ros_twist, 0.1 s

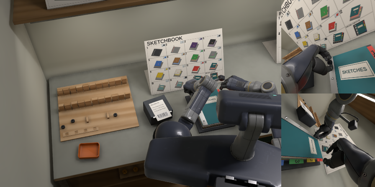R 658 27 97, 38 41 -83, 4 89 45, 9, tips 15 30 124, 15 64 126, 6 44 74, -10 40 66, -21 39 60. L 627 177 60, 0 -1 -100, -76 -65 0, 21, tips 16 -29 124, 24 -66 125, 6 -64 125, -10 -41 58, -22 -41 52. Base. Camera -494 141 1422, 61 18 -77, 23 -97 -4

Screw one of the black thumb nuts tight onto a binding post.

right_twist: {linear: {x: 0.003, y: -0.005, z: -0.004}, angular: {x: 0.00, y: 0.00, z: 0.00}}
right_gripper: {position: 0.009}
right_thumb: {thumb_x: 0.000, thumb_y: 0.000, thumb_z: 0.000}
right_index: {index_x: 0.000, index_y: 0.000, index_z: 0.000}
right_middle: {middle_x: 0.000, middle_y: 0.000, middle_z: 0.000}
right_ring: {ring_x: 0.000, ring_y: 0.000, ring_z: 0.000}
right_little: {little_x: 0.000, little_y: 0.000, little_z: 0.000}
left_twist: {linear: {x: 0.007, y: -0.002, z: -0.002}, angular: {x: 0.01, y: -0.01, z: 1.85}}
left_gripper: {position: 0.021}
left_thumb: {thumb_x: 0.000, thumb_y: 0.000, thumb_z: 0.000}
left_index: {index_x: 0.000, index_y: 0.000, index_z: 0.000}
left_middle: {middle_x: 0.000, middle_y: 0.000, middle_z: 0.000}
left_ring: {ring_x: 0.000, ring_y: 0.000, ring_z: 0.000}
left_little: {little_x: 0.009, little_y: 0.000, little_z: 0.015}
cmd_vel: {linear: {x: 0.000, y: 0.000}, angular: {z: 0.00}}
